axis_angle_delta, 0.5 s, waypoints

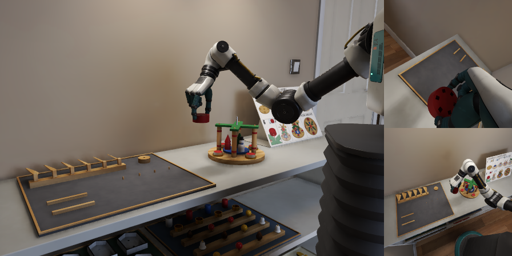R 541 -285 1031, 1 0 -100, 43 90 0, 35, tips 15 12 124, 15 81 126, 6 45 63, -10 42 56, -22 41 51. Base. Camera 287 771 1205, 26 -95 -20, -96 -26 0

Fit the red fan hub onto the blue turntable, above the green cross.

position: -5.5 -11.9 0.0; rotation: 0.31 0.30 0.90 0.4; gripper: 2.0; thumb: 0.1 1.2 -0.1; index: 0.1 -1.2 -0.1; middle: 0.0 0.0 0.0; ring: 0.0 0.0 0.0; little: 0.1 -0.1 0.1
base: 0.0 0.0 0.0
